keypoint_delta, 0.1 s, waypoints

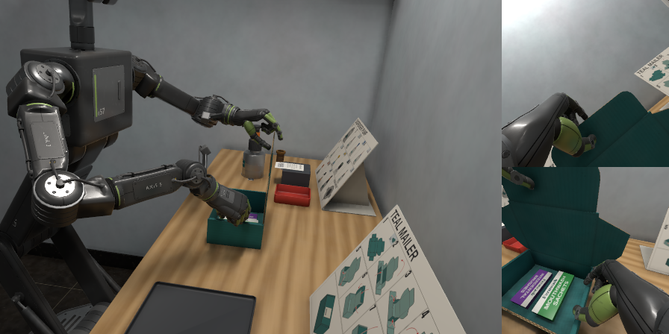R -7 502 1028, 4 84 54, 100 1 -8, 27, tips 16 17 124, 15 76 125, 6 43 75, -10 40 66, -21 39 60. L 92 310 1152, 67 70 -26, -65 72 25, 18, tips 15 -24 124, 15 -70 125, 6 -43 74, -10 -40 67, -22 -39 60. Base. Camera 1394, 3 32 95, 100 -8 0

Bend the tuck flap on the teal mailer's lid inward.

R500508500504500498495500499t500500500i500500500m500500500r500500499l500500500 L493514501508491496500497499t500497500i500505500m500500501r500500499l500501499 B500500500
